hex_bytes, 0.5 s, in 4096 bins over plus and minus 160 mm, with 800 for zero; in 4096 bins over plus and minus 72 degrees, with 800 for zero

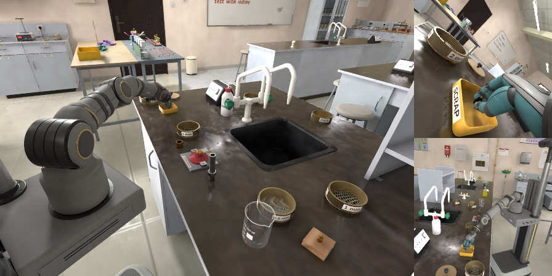R -203 477 1114, 6 94 33, 15 -34 93, 0, tips 13 33 104, 21 48 106, 5 43 105. Camera 503, 1 52 85, 100 -2 0

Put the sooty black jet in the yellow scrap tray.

8017F4817800800800FFF8017C981680D830813800800800
